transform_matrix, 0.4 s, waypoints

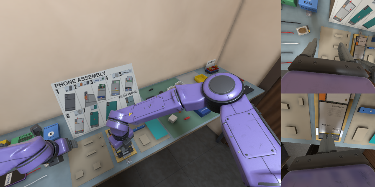R 437 -8 847, 0 0 -100, 53 -85 0, 4. L 456 225 909, 49 -3 -87, 22 -96 15, 70. Base. Camera 132 -18 1450, 73 -17 -66, -22 -97 0
right matrix: 0.846 0.533 0.004 0.437 0.533 -0.846 0.000 -0.008 0.003 0.002 -1.000 0.847; gripper: 0.004
left matrix: 0.846 0.219 0.485 0.456 0.264 -0.964 -0.026 0.225 0.462 0.150 -0.874 0.909; gripper: 0.070
base: 0.000 0.000 0.000

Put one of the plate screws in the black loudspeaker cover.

right matrix: 0.846 0.533 -0.001 0.415 0.533 -0.846 0.003 0.008 0.001 -0.003 -1.000 0.838; gripper: 0.006
left matrix: 0.848 0.223 0.480 0.456 0.266 -0.964 -0.023 0.225 0.458 0.147 -0.877 0.909
base: 0.000 0.000 0.001
